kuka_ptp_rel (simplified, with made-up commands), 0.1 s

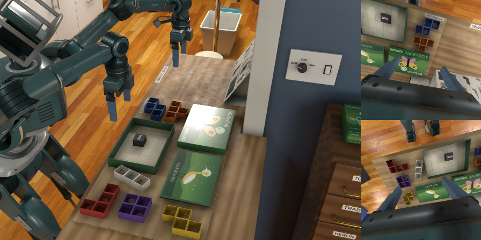R joints 136 23 -105 87 -49 98 -120, 414 -85 295, 0 0 -100, 0 100 0, 103. L joints 136 39 -120 70 -58 104 -155, 499 304 289, 0 0 -100, 0 100 0, 105. Torso joints 347. Base. Camera 846 -1043 992, -20 79 -58, 97 25 1

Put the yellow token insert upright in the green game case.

R: PTP_REL {A1 -1.50, A2 1.11, A3 -0.69, A4 -0.21, A5 -2.16, A6 -1.01, A7 -1.61}
R: GRIP(88.0)
L: PTP_REL {A1 -0.06, A2 2.58, A3 -0.27, A4 4.53, A5 -0.72, A6 -1.25, A7 1.76}
L: GRIP(81.0)
SET_base({forward 0.3, left -0.1, turn_left 0.02})
